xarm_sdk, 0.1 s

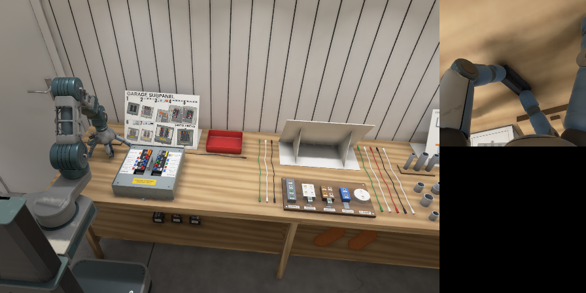R 570 0 823, 3 -5 -100, 93 38 1, 34, tips 0 -26 158, 111 0 148, 0 27 158, -114 0 146. Base. Camera -635 -696 1939, 76 6 -65, 9 -100 1
arm.set_servo_cartesian([570.4, -0.2, 823.3, 179.5, 3.1, 112.0])
arm.set_gripper_position(181)
arm.move_thumb(0.0, -26.2, 157.6)
arm.move_index(111.0, 0.0, 148.2)
arm.move_middle(0.0, 27.0, 157.9)
arm.move_ring(-113.5, 0.0, 146.4)
base.move(0.0, 0.0, 0.0)

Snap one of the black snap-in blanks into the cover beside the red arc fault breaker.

arm.set_servo_cartesian([570.1, -0.5, 831.8, 179.5, 3.1, 112.0])
arm.set_gripper_position(100)
arm.move_thumb(0.0, -21.4, 156.5)
arm.move_index(109.2, 0.0, 149.6)
arm.move_middle(0.0, 19.7, 155.4)
arm.move_ring(-109.4, 0.0, 148.7)
